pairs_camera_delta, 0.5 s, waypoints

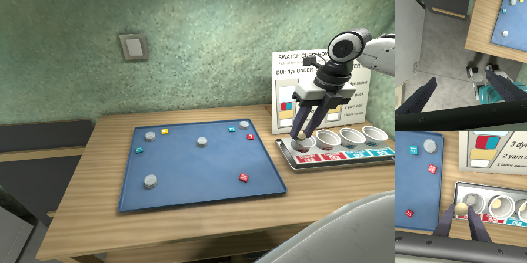R 322 6 557, -1 74 68, 100 -6 7, 35. L -373 30 64, 0 73 68, 88 -32 34, 128. Base. Head -28 43. Camera 491, 0 -73 -68

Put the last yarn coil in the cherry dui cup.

R: position x=+30 y=-2 z=+17 rotation rx=+0.1 ry=+0.7 rz=+0.2 grip=-3 | L: position x=+0 y=+0 z=+1 | base forward=+0 left=+0 turn_left=+0.0 | head pan=+0.1 tilt=+0.0
